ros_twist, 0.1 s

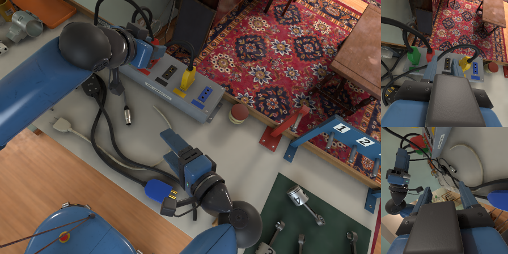R 533 -94 1009, 27 88 -39, -23 -33 -91, 68. L 699 91 1067, 79 5 -61, 6 -100 -1, 36. Camera 392 -179 1485, 40 14 -90, 58 -80 13

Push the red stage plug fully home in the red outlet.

right_twist: {linear: {x: 0.000, y: 0.000, z: 0.000}, angular: {x: 0.00, y: 0.00, z: 0.00}}
right_gripper: {position: 0.068}
left_twist: {linear: {x: 0.073, y: 0.125, z: 0.003}, angular: {x: 0.00, y: 0.00, z: 0.00}}
left_gripper: {position: 0.036}
